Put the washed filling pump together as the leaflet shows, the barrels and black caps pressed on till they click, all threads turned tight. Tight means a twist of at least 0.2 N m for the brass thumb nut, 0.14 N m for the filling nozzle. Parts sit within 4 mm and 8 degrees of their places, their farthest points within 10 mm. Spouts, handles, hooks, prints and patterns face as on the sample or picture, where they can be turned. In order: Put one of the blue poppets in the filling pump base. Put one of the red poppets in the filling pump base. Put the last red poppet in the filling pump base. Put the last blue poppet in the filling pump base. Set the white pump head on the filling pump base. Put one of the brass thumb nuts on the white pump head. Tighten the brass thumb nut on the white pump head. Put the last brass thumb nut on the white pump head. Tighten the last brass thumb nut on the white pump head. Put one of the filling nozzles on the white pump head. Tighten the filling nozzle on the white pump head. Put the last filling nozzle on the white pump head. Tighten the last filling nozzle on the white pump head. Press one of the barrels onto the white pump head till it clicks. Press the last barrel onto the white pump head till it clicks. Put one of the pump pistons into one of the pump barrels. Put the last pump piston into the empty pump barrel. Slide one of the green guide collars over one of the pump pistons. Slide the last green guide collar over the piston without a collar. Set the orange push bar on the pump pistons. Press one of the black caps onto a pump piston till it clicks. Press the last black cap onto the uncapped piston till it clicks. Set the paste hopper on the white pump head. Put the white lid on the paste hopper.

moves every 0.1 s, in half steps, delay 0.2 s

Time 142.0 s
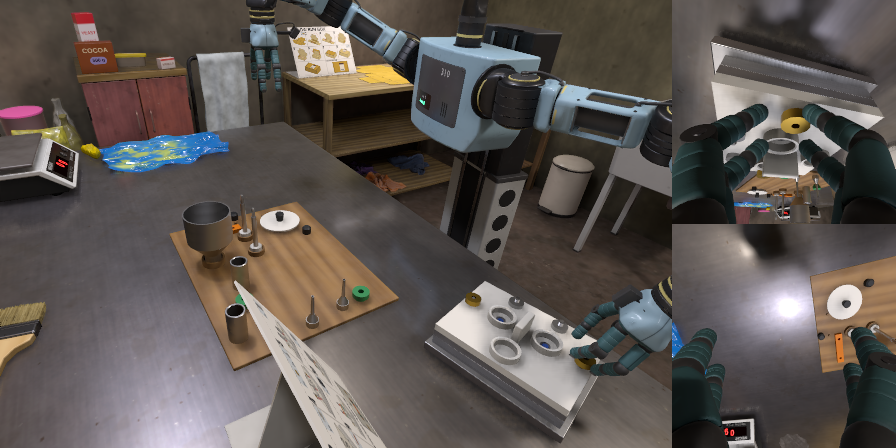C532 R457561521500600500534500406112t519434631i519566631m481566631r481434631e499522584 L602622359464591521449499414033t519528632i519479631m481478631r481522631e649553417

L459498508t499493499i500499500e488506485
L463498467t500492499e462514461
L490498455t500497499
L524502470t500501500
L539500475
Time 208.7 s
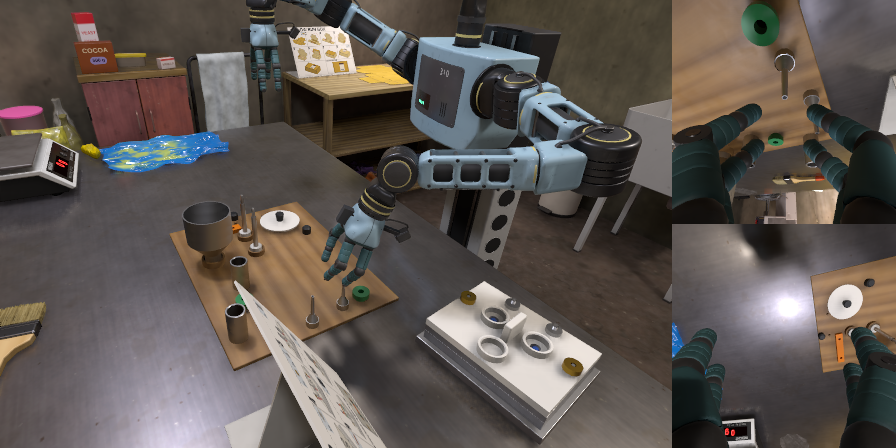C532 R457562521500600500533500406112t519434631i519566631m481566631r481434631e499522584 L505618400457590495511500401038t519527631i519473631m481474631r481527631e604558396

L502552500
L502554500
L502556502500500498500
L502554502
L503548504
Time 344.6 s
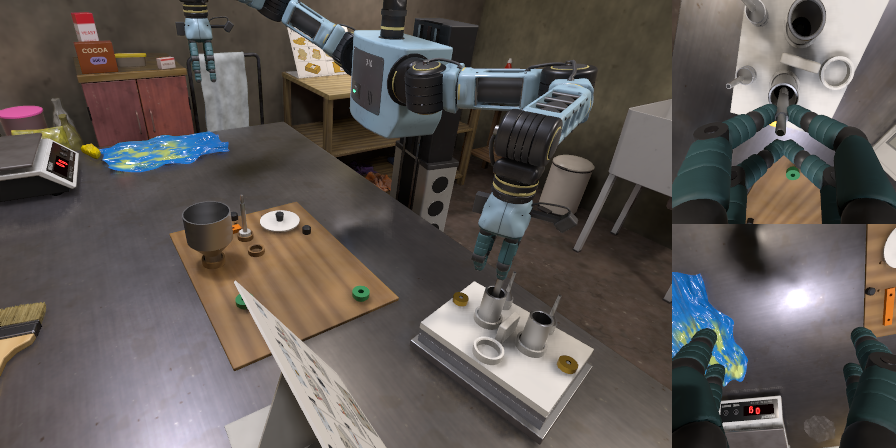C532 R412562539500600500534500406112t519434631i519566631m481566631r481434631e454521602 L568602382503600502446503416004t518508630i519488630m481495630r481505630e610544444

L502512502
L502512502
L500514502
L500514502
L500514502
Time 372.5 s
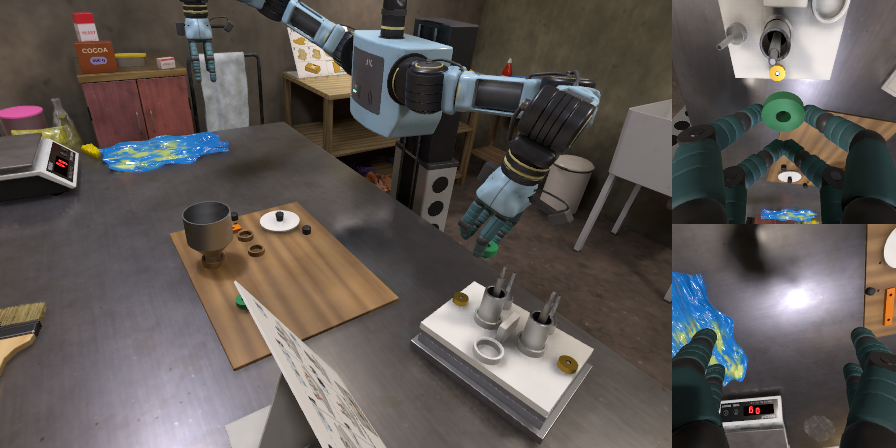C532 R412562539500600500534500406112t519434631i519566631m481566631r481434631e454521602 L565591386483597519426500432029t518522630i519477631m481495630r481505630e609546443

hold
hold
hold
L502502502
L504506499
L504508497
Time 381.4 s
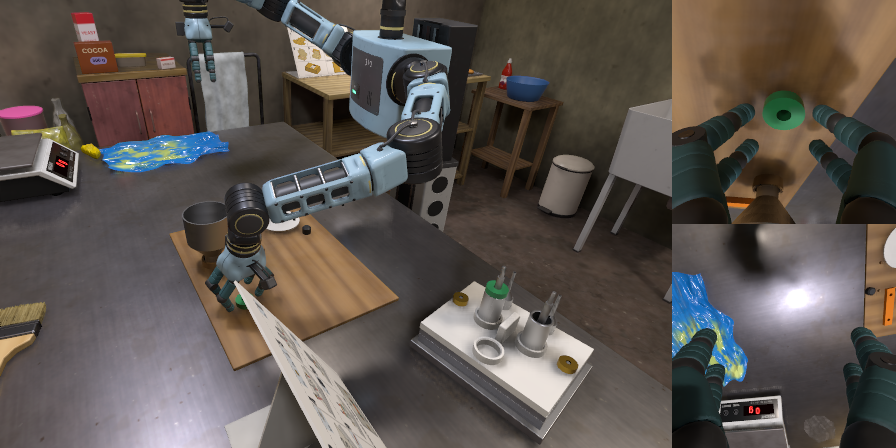C532 R412562539500600500534500406112t519434631i519566631m481566631r481434631e454521602 L457637402482597519428500431049t518532631i519467631m481468631r481532631e538565417

hold
Li500505500m500505500
Lt500496500i500505500m500505500r500495500
Lt500496500i500505500m500505500r500495500
Lt500496500i500506500m500505500r500495500
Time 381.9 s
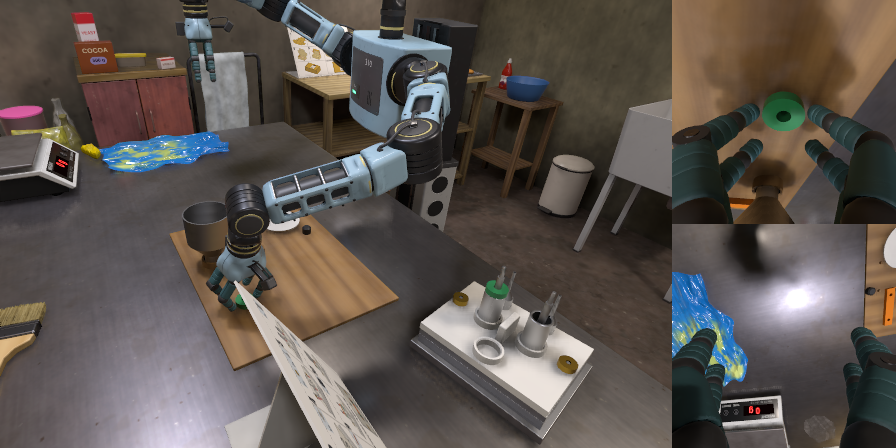C532 R412562539500600500534500406112t519434631i519566631m481566631r481434631e454521602 L457637402482597518428500431037t518526631i519473631m481474631r481526631e538565417

Lt500496500i500506500m500505500r500495500
Lt500501500i500501499m500505500r500495500
Li500500499m500505500r500495500
Lm500505500r500496500
Lm500505500r500496500
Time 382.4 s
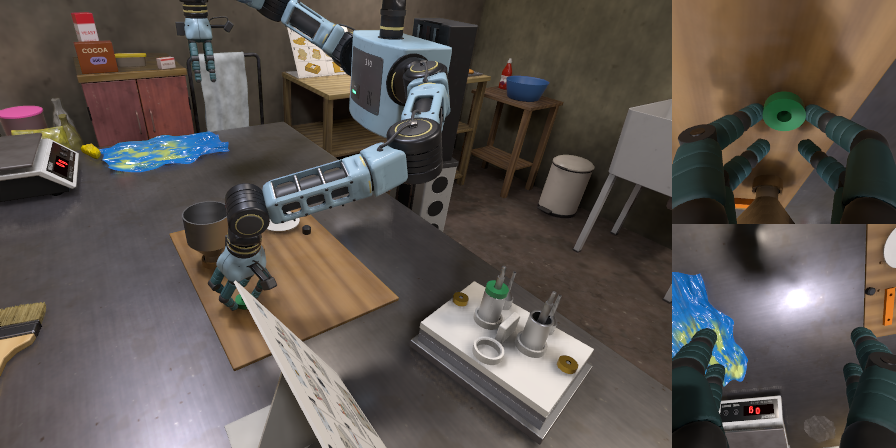C532 R412562539500600500534500406112t519434631i519566631m481566631r481434631e454521602 L457637402482597518428500431034t518525631i519476631m481481631r481519631e538565417

Lm500505500r500496500
Lm500505500r500496500
Lm500505500r500496500
Lm500505500r500496500
Lm500505500r500496500
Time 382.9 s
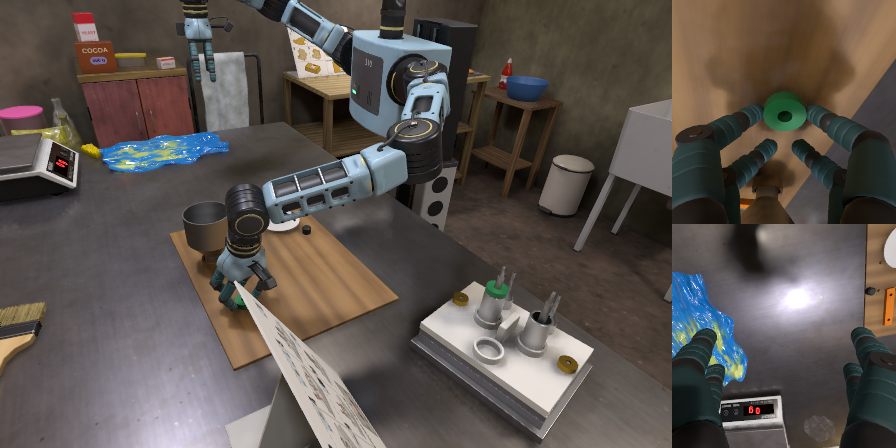C532 R412562539500600500534500406112t519434631i519566631m481566631r481434631e454521602 L457637402482597518428500431034t518526631i519476631m481488631r481514631e538565417

Lm500505500r500496500
Lm500505500r500496500
Lm500504500r500496500
Lr500496500
Lt500496499i500506499m500505497r500495498
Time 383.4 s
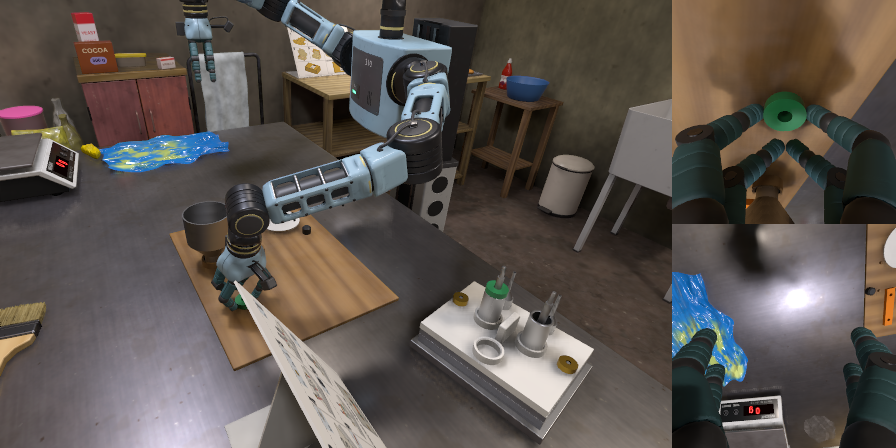C532 R412562539500600500534500406112t519434631i519566631m481566631r481434631e454521602 L457637402482597518428500431034t518526631i519476631m481494631r481509631e538565417

Lt500490497i500515496m500514492r500486493
Lt500484496i500524492m500522487r500479488
Lt500484495i500524491m500522487r500478487
Lm500522487
L502492502
L502486502
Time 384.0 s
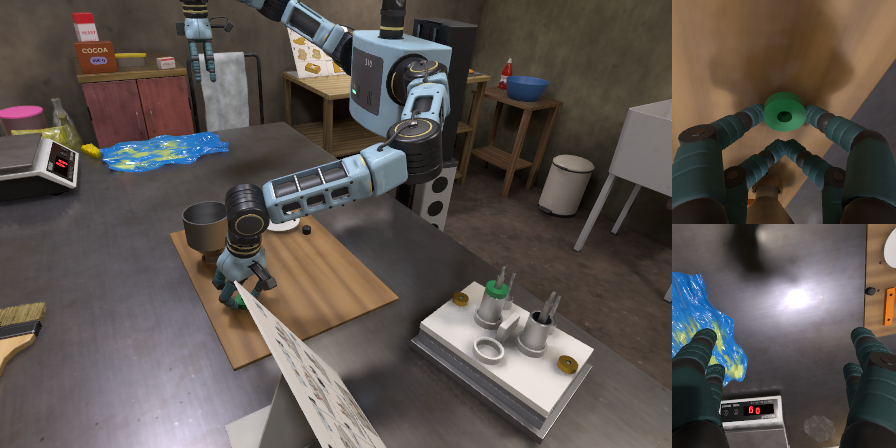C532 R412562539500600500534500406112t519434631i519566631m481566631r481434631e454521602 L457637402482597518428500431029t518523630i519478631m481496630r481507630e538565417

L500478502
L501474504
hold
L503488504
L502496502
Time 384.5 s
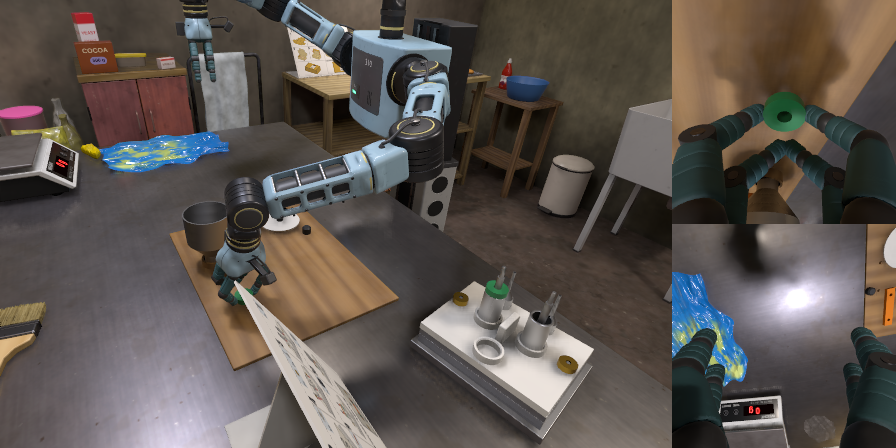C532 R412562539500600500534500406112t519434631i519566631m481566631r481434631e454521602 L457634403482597518428500431029t518523630i519478631m481496630r481507630e539564416

hold
hold
L524488497500498500500
L549476489
L580462481500496500500
L600458476500496500500
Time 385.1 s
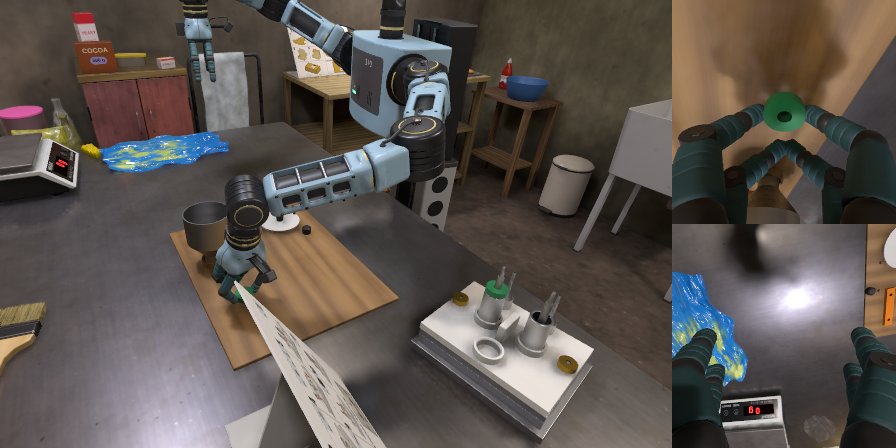C532 R412562539500600500534500406112t519434631i519566631m481566631r481434631e454521602 L459633402482597518428500430029t518523630i519478631m481496630r481507630e542563415

L611456473500494500500
L615456470500494500500
L617454470502494498500
L617454472502494498500
L617456472502494498500
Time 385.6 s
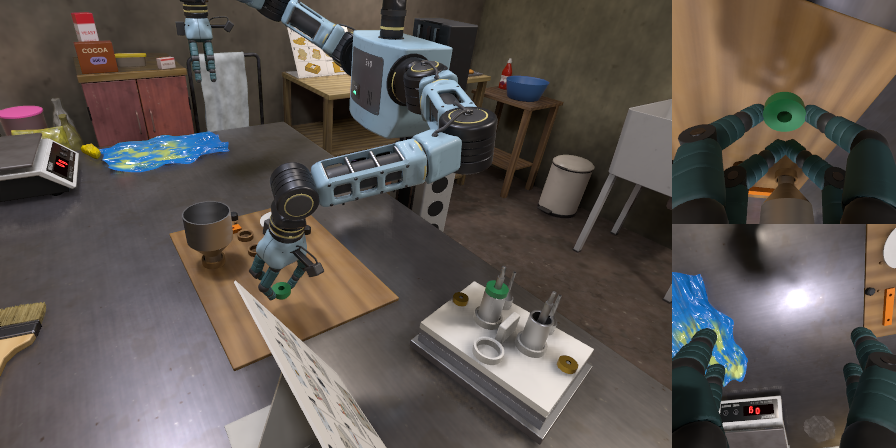C532 R412562539500600500534500406112t519434631i519566631m481566631r481434631e454521602 L482623396481597517431499427029t518523630i519478631m481496630r481507630e565557415

L617456472500494500500
L615454470500494500500
L617454470e573486532
L617456470502494498500
L617456472502494498500
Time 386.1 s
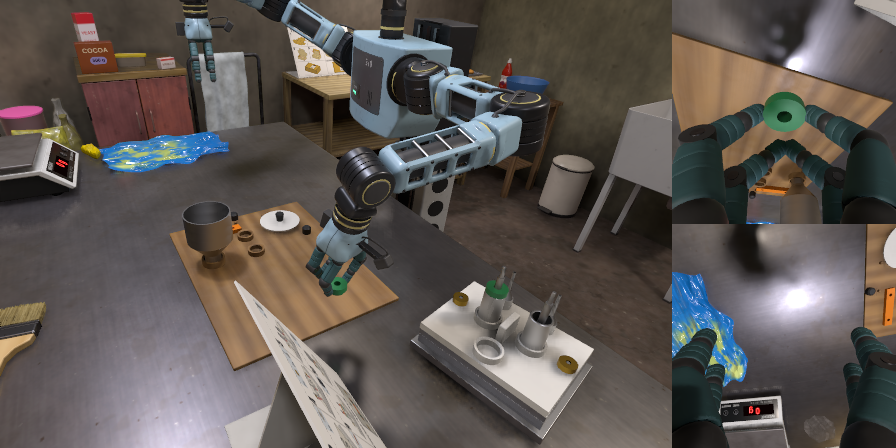C532 R412562539500600500534500406112t519434631i519566631m481566631r481434631e454521602 L507614389480597516435499424029t518523630i519478631m481496630r481507630e585551421

L617456472502494498500
L615456472500494498500
L615456470500494500500
L615454470500494500500
L617454470500494500500
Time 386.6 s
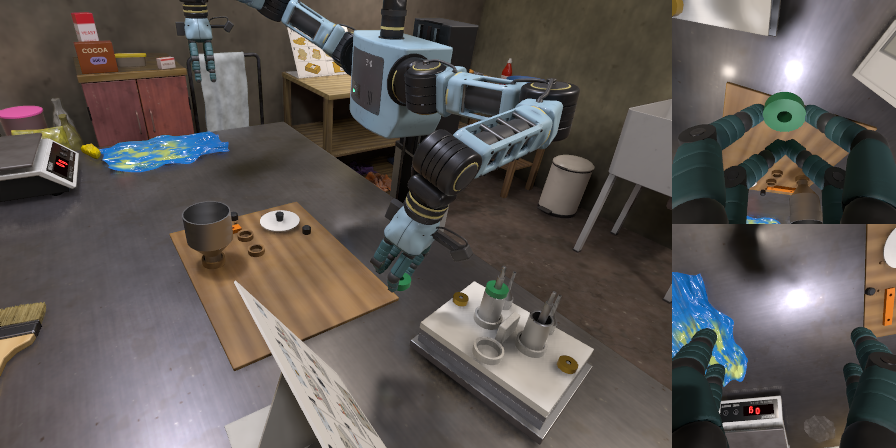C532 R412562539500600500534500406112t519434631i519566631m481566631r481434631e454521602 L533604382480597515438499421029t518523630i519478631m481496630r481507630e598548430

L617456472500494498500e526496525
L617456472500494498500e519498518
L615458470500494498500
L615460470500494498500
L613466472500494498500
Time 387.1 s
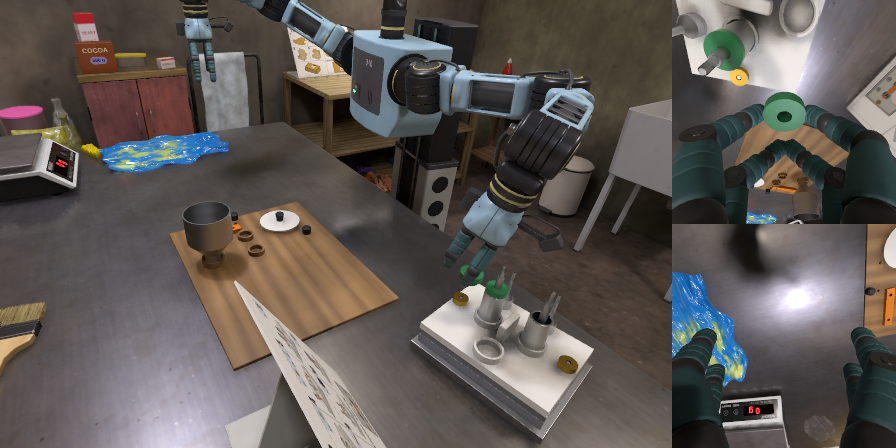C532 R412562539500600500534500406112t519434631i519566631m481566631r481434631e454521602 L558594374479597514442499418029t518523630i519478631m481496630r481507630e604546436

L598484477500494498500
L576502482
L545508490
Lt500486496i500524490
hold
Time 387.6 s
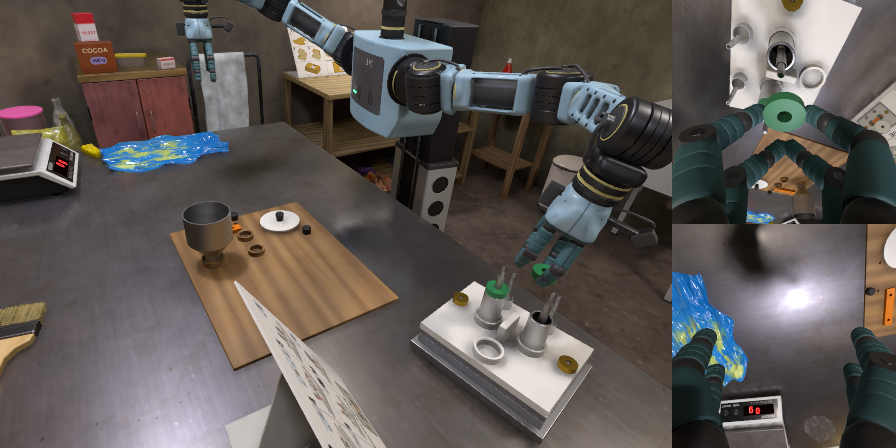C532 R412562539500600500534500406112t519434631i519566631m481566631r481434631e454521602 L580591368478597514446500416029t518523630i519478631m481496630r481507630e604545436

hold
L502500502
L504504499
L506506499
L506508497
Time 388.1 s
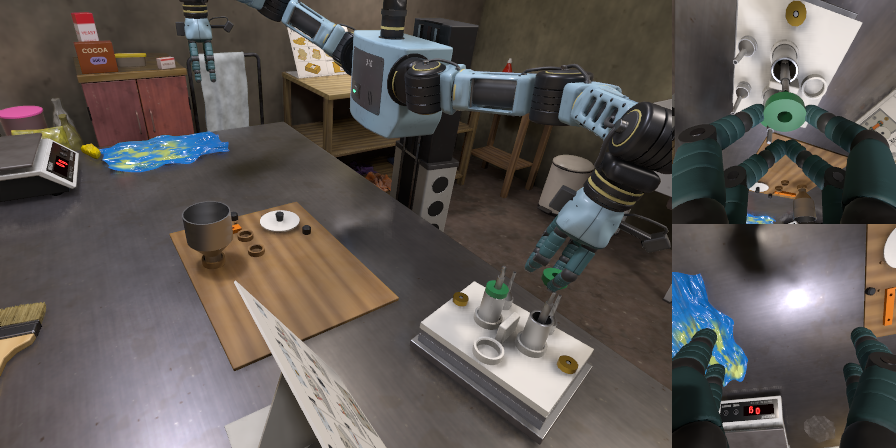C532 R412562539500600500534500406112t519434631i519566631m481566631r481434631e454521602 L581591368479597514446500416029t518523630i519478630m481496630r481507630e604545436

L506510499
L504512499498500500500
L504512501
L502510502
L501510504
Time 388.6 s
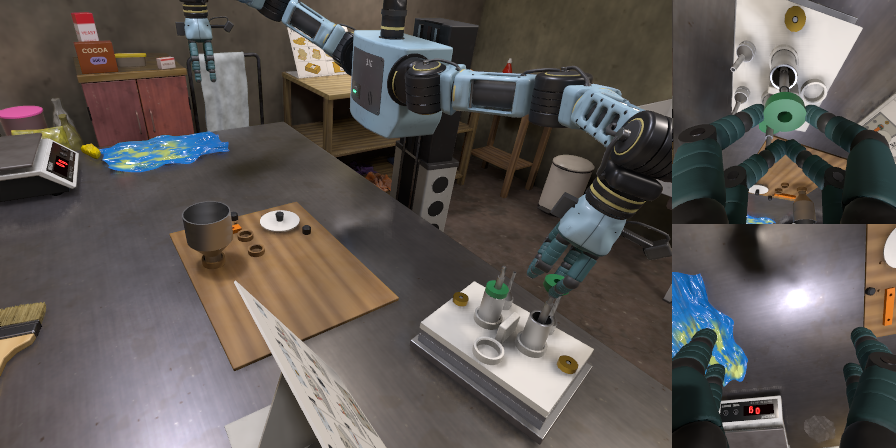C532 R412562539500600500534500406112t519434631i519566631m481566631r481434631e454521602 L582594367479597513446500416029t518523630i519478630m481496630r481507630e604546436

L501512504
L501512504
L501512504
L501512504
L501512504e502514500
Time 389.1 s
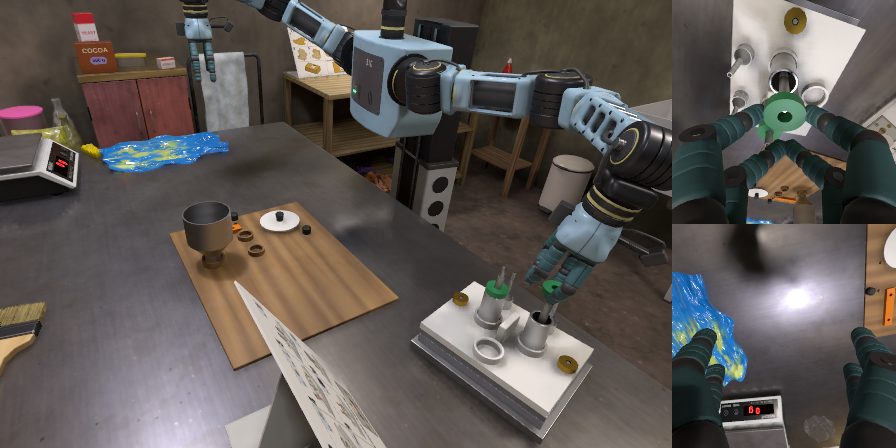C532 R412562539500600500534500406112t519434631i519566631m481566631r481434631e454521602 L582597367479597513446499416029t518523630i519478630m481496630r481507630e604546436

L501512504e502512500
L501512504
L501512504
L500510502
L500510502
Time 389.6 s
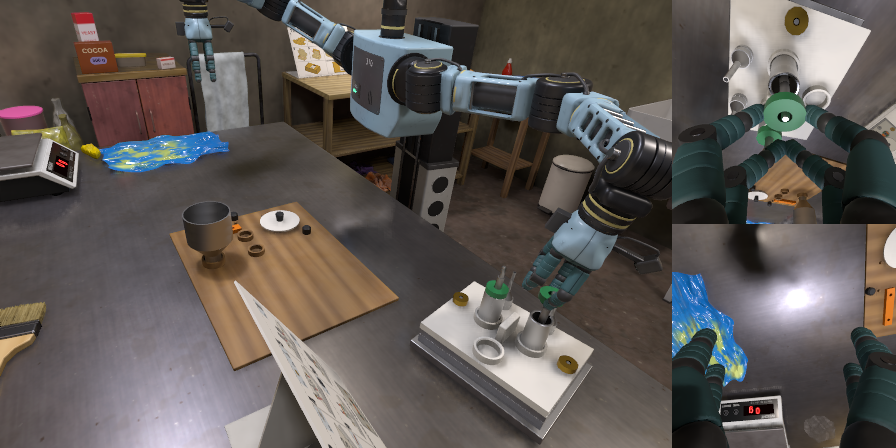C532 R412562539500600500534500406112t519434631i519566631m481566631r481434631e454521602 L582600367479597513446499416029t518523630i519478630m481496630r481507630e604548436

L500512502
L500512502
L501512504
L503512504
L503512504
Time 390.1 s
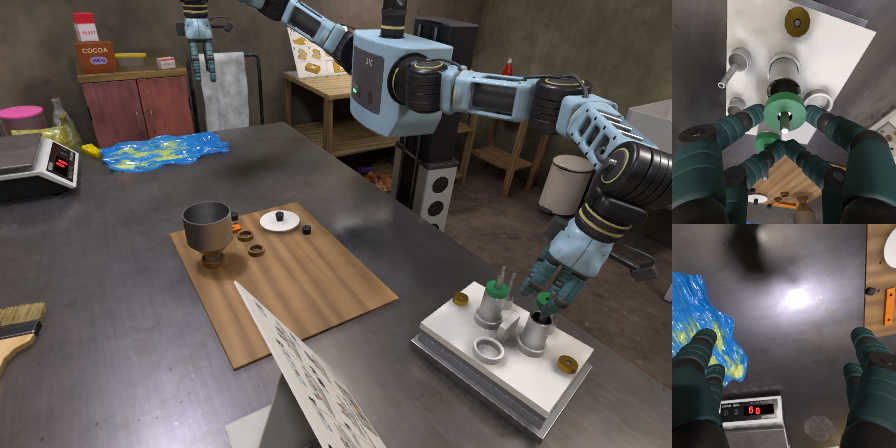C532 R412562539500600500534500406112t519434631i519566631m481566631r481434631e454521602 L582603367479597513446499416029t518523630i519478630m481496630r481507630e604549436

L502512502
L500512502
L500512502
L501512504
L503512504
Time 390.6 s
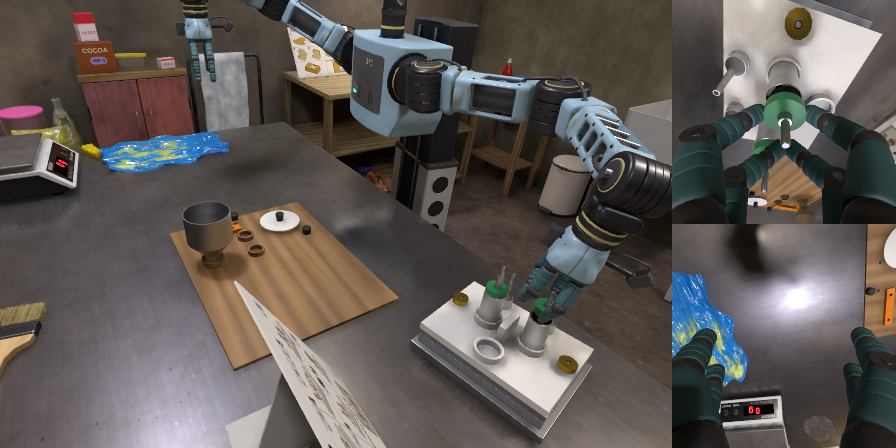C532 R412562539500600500534500406112t519434631i519566631m481566631r481434631e454521602 L582606367479597513446499416029t518523630i519478630m481496630r481507630e604549436

L502512502
L502512502
L500512502
L500512502
hold
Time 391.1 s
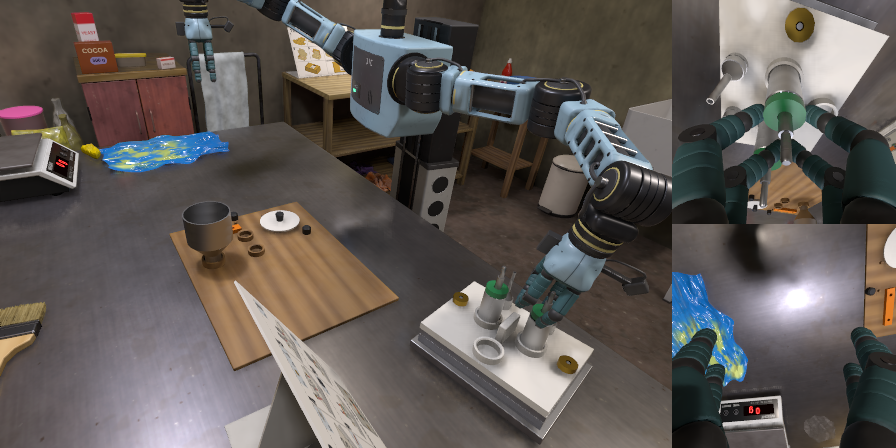C532 R412562539500600500534500406112t519434631i519566631m481566631r481434631e454521602 L582609368479597513446499416029t518523630i519478630m481496630r481507630e604550436

L502498502
hold
hold
hold
hold
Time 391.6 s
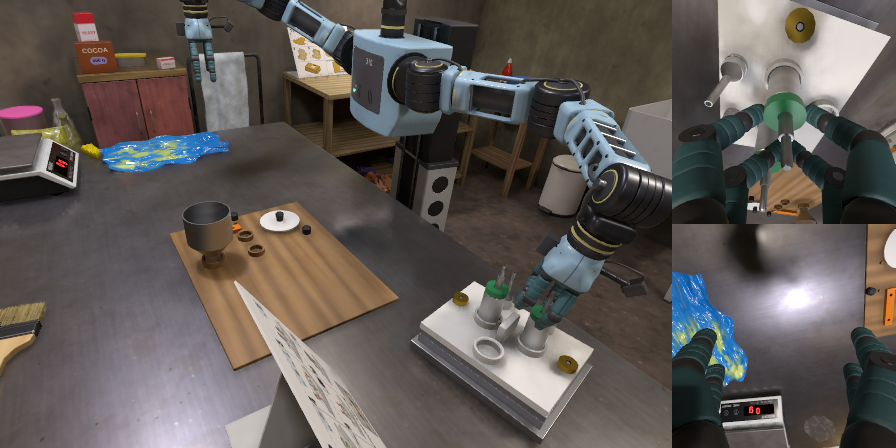C532 R412562539500600500534500406112t519434631i519566631m481566631r481434631e454521602 L582609368479597513446499416029t518523630i519478630m481496630r481507630e604550436

hold
L500498502t500490497i500517494m500516492r500484492
L500496502t500497499i500505499m500505498r500495498
Lt500501500i500499500m500499500r500501500
Lt500503500i500497500m500497500r500503500
Lt500505500i500495500m500494500r500506500
Lt500515500i500486500m500475500r500523500
Lt500510500i500489500m500476500
Lt500503500i500496500m500481500
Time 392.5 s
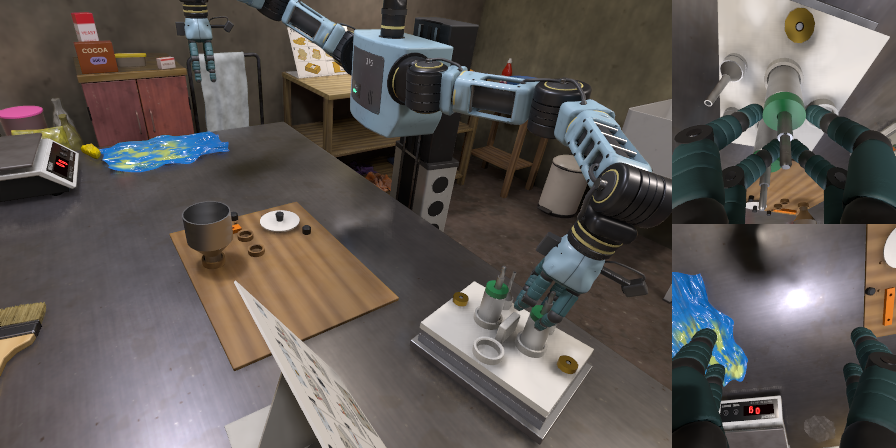C532 R412562539500600500534500406112t519434631i519566631m481566631r481434631e454521602 L582609367479597513446499416043t518530631i519471631m481487631r481515631e604550436

Lt500497501
L502494502t501494501i500505500m500502500r500497500
L502474502i500505500
L500448502t500495500i500505500
L501416504t500495500i500505500
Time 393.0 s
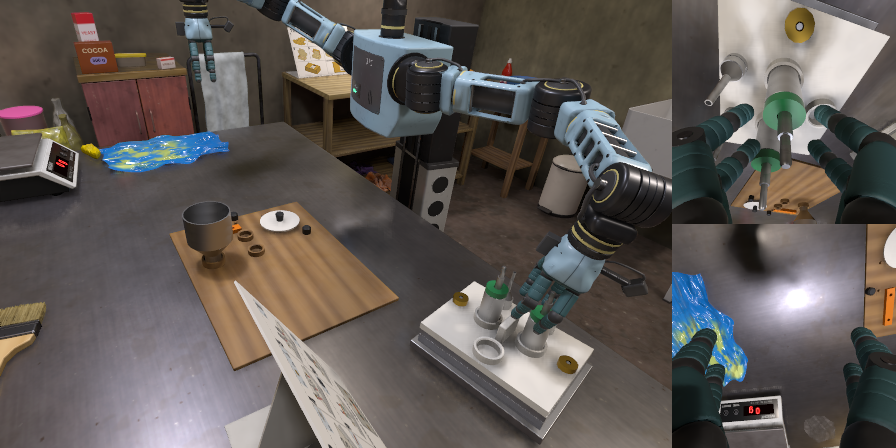C532 R412562539500600500534500406112t519434631i519566631m481566631r481434631e454521602 L582609367479597513446499416047t519532631i519468631m481471631r481529631e604550436

L495394507500498500500t500497500i500503500m500503500r500497500
L475394522500494500500t500493498i500510498m500512497r500489497
L447412538500488498500t500499500i500502500m500501500r500500501e513480520
L421448555497482496500m500497500r500503500e522492527
L402480566497478496500r500505501
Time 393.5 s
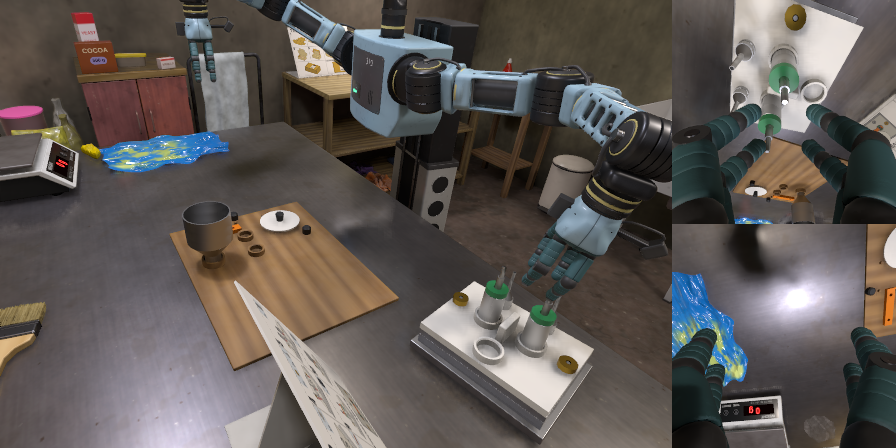C532 R412562539500600500534500406112t519434631i519566631m481566631r481434631e454521602 L578588370479597511449499414031t519524630i519477630m481480630r481521630e605543438

L395502571500476498500t500501500
L391510573500476498500
L389512576500476498500
L389514576500476498500e498496498
L389514576500476498500e490498487
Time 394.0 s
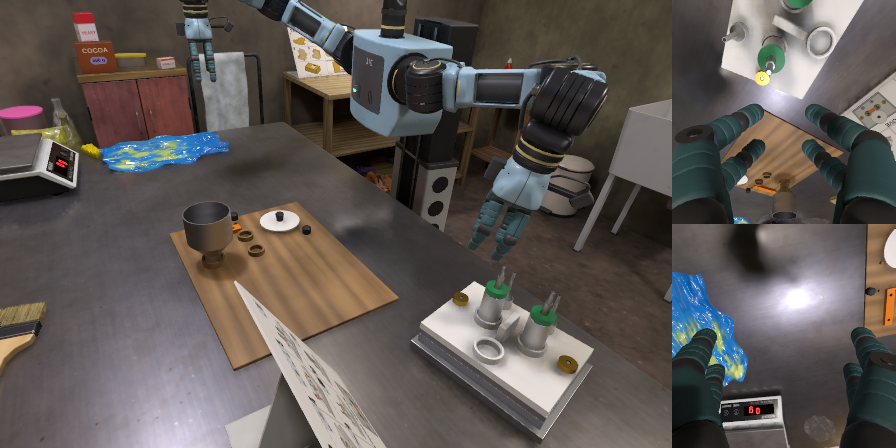C532 R412562539500600500534500406112t519434631i519566631m481566631r481434631e454521602 L558587383482598506463499407035t519526631i519475631m481474631r481525631e609542443

L389512574500476498500e483496478
L389512574499476496500e471494466
L389512576501476496500e464498456
L389512576502476498500e453502448
L389512576500476498500e442506441
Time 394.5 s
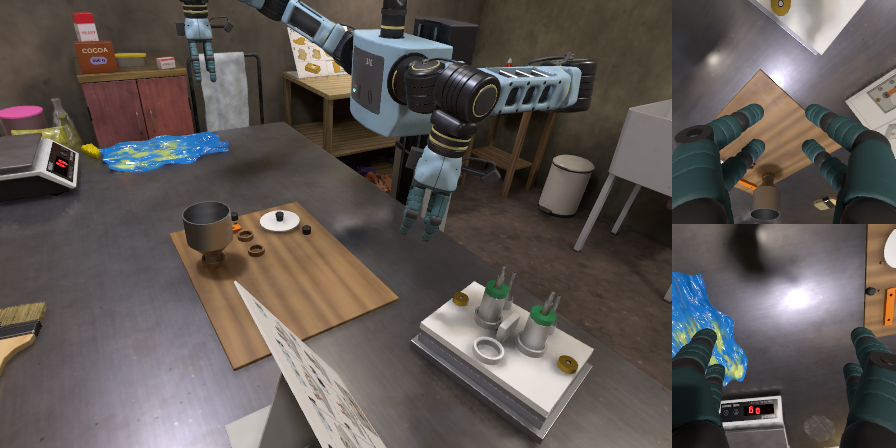C532 R412562539500600500534500406112t519434631i519566631m481566631r481434631e454521602 L531590400485599502482499402035t519526631i519475631m481474631r481525631e605541438

L389514576500476498500e429514435
L389514576501474496500
L389514574501474496500
L389512574502476498500
L389512574502476498500
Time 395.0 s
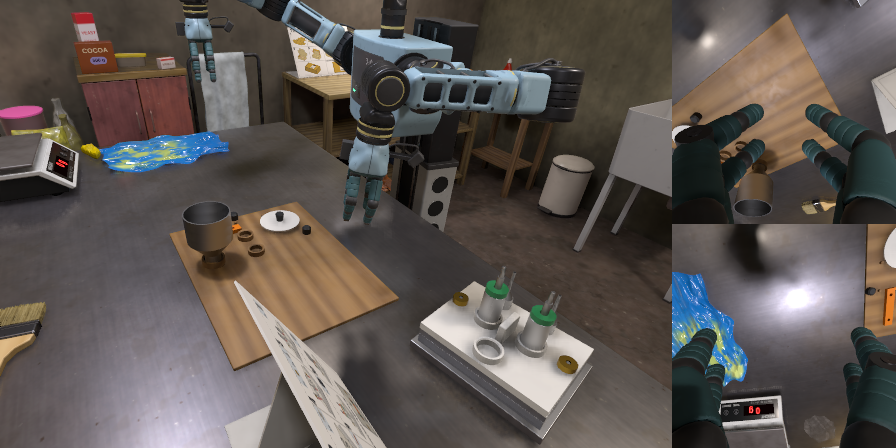C532 R412562539500600500534500406112t519434631i519566631m481566631r481434631e454521602 L509593414488599499500499400035t519526631i519475631m481474631r481525631e588544424

L391512573502476498500
L391512573501476496500
L391512573499476496500
L391512573500476498500e351548500
L393512573502476498500e360534513
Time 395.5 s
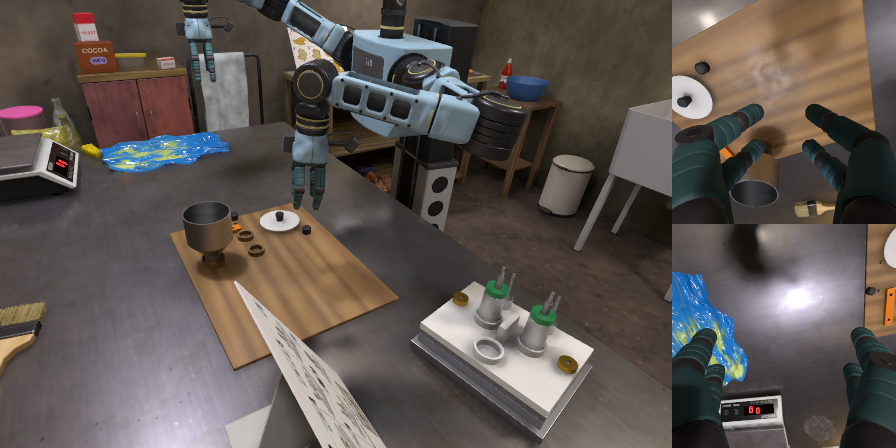C532 R412562539500600500534500406112t519434631i519566631m481566631r481434631e454521602 L484596430493600499518500402035t519526631i519475631m481474631r481525631e558558414

L393512573502476498500e362528527
L393512573501476496500
L391512573502476498500
L391514571502476498500
L393520571502476498500
